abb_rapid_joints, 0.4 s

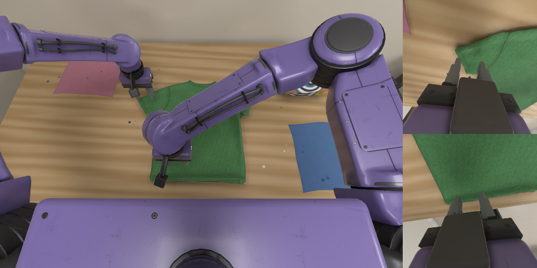R joints 101 1 70 114 -65 -80 134, 274 73 85, 0 -1 -100, -1 -100 1, 42. L joints 113 32 39 92 -50 -63 60, 533 213 59, 0 0 -100, 0 -100 0, 42. Torso joints 741. Base. Head 0 66. Camera 110 0 654, 41 0 -91, 0 -100 0
T_ROB_R: MoveAbsJ [100.9,1.1,69.8,114.4,-64.8,-80.3,134.1], vmax, fine, tool0;
T_ROB_R: g_MoveTo 41.8;
T_ROB_L: MoveAbsJ [113.5,31.8,38.9,92.4,-50.2,-62.5,60.4], vmax, fine, tool0;
T_ROB_L: g_MoveTo 41.6;
Set_torso [741.2];
Set_base [0.0,0.0,0.0];
Set_head [0.1,66.1];

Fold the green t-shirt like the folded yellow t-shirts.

T_ROB_R: MoveAbsJ [95.4,-11.4,68.5,102.3,-67.0,-79.1,135.3], vmax, fine, tool0;
T_ROB_L: MoveAbsJ [111.4,31.0,38.7,91.4,-51.5,-60.7,60.3], vmax, fine, tool0;
Set_head [0.1,65.9];
